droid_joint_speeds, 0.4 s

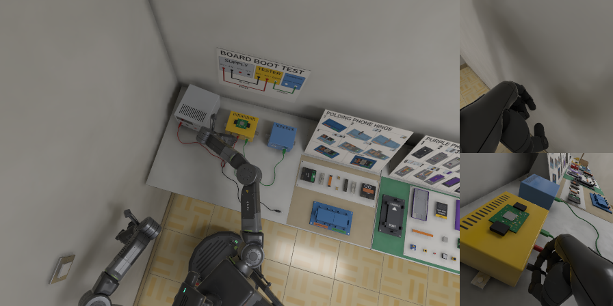R joints 108 48 -120 56 -101 103 -19, 530 -569 32, 16 -27 -95, -87 -50 0, 0, tips 17 37 106, 19 56 108, 7 45 63, -10 44 56, -22 42 51. L joints 132 12 -112 100 -92 105 -1, 524 97 178, 50 1 -87, 1 -100 0, 14, tips 17 -26 107, 17 -67 108, 7 -43 74, -10 -40 66, -22 -39 60. Torso joints 186. Base. Camera 208 -245 1416, 18 -19 -97, -71 -71 0

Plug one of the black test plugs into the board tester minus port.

[-0.12, -0.19, 0.05, -0.45, 0.12, 0.10, 0.06, 1.00, 0.000, 0.000, 0.000, 0.000, 0.000, 0.000, 0.000, 0.000, 0.000, 0.000, 0.000, 0.000, 0.000, 0.000, 0.000, 0.00, 0.00, 0.00, 0.00, 0.00, 0.00, 0.00, 0.85, 0.000, 0.000, 0.000, 0.000, 0.000, 0.000, 0.000, 0.000, 0.000, 0.000, 0.000, 0.000, 0.000, 0.000, 0.000, 0.000, 0.000, 0.000, 0.000]
